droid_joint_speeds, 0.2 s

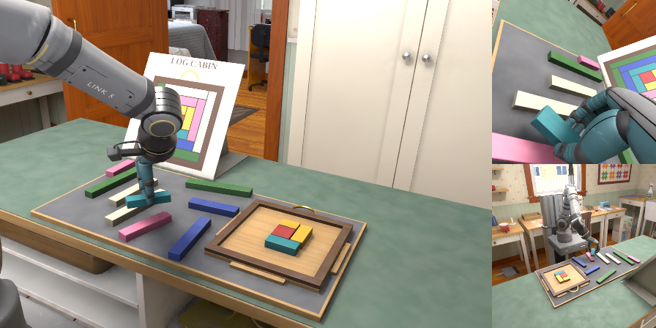R joints -47 13 -61 121 57 51 -97, 419 25 74, -4 -4 -100, 66 75 -5, 20, tips 12 23 105, 18 55 105, 3 56 105. Torso joints 486. Base. Camera -163 -468 466, 82 40 -39, 45 -89 4

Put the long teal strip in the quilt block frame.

[1.03, 1.01, 0.13, -1.01, 0.17, 1.17, -0.84, 0.94, 0.000, 0.000, 0.000, 0.000, 0.000, 0.000, 0.000, 0.000, 0.000, 0.001, 0.000, 0.000, 0.00]
